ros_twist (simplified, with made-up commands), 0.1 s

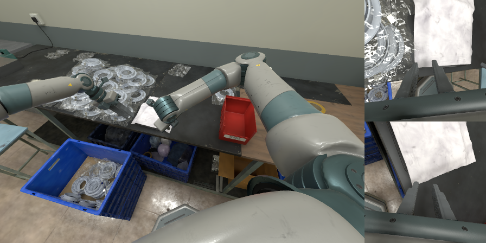R 550 -129 967, 42 -14 -90, 37 -88 31, 34. L 698 70 968, -7 -46 -88, -44 -78 44, 34. Camera 130 -28 1507, 60 -24 -77, -37 -93 0

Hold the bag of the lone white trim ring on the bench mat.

right_twist: {linear: {x: 0.032, y: -0.075, z: 0.106}, angular: {x: 0.29, y: -0.03, z: -0.36}}
right_gripper: {position: 0.034}
left_twist: {linear: {x: 0.013, y: -0.053, z: 0.091}, angular: {x: -0.13, y: 0.04, z: 0.36}}
left_gripper: {position: 0.040}
